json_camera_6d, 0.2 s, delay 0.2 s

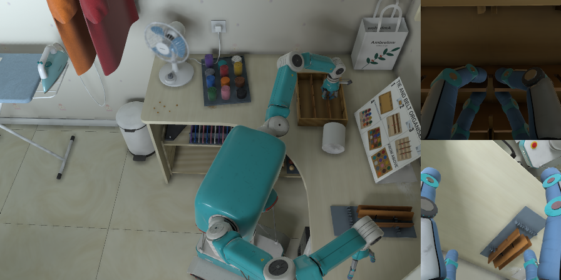R 479 395 1312, 6 58 81, 23 -80 55, 126, tips 0 -73 123, 72 0 123, 0 72 123, -72 0 123. L 625 -234 2045, 5 58 81, 64 60 -47, 19, tips 0 16 123, 16 0 122, 0 -17 122, -16 0 122. Base. Camera 1621, -7 -58 -81
{"right": {"position": [0.479, 0.395, 1.312], "rotation": [-0.972, -0.150, 0.184, 0.228, -0.800, 0.555], "gripper": 0.126, "thumb": [0.000, -0.073, 0.123], "index": [0.072, 0.000, 0.123], "middle": [0.000, 0.072, 0.123], "ring": [-0.072, 0.000, 0.123]}, "left": {"position": [0.625, -0.234, 2.045], "rotation": [0.766, -0.545, 0.341, 0.641, 0.604, -0.473], "gripper": 0.019, "thumb": [0.000, 0.016, 0.123], "index": [0.016, 0.000, 0.122], "middle": [0.000, -0.017, 0.122], "ring": [-0.016, 0.000, 0.122]}, "base": [0.000, 0.000, 0.000]}

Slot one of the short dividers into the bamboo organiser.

{"right": {"position": [0.479, 0.395, 1.312], "rotation": [-0.972, -0.150, 0.183, 0.228, -0.800, 0.555], "gripper": 0.126, "thumb": [0.000, -0.073, 0.123], "index": [0.072, 0.000, 0.123], "middle": [0.000, 0.072, 0.123], "ring": [-0.072, 0.000, 0.123]}, "left": {"position": [0.624, -0.254, 2.002], "rotation": [0.754, -0.556, 0.350, 0.654, 0.592, -0.471], "gripper": 0.021, "thumb": [0.000, 0.017, 0.123], "index": [0.017, 0.000, 0.122], "middle": [0.000, -0.017, 0.123], "ring": [-0.017, 0.000, 0.124]}, "base": [0.000, 0.000, 0.000]}
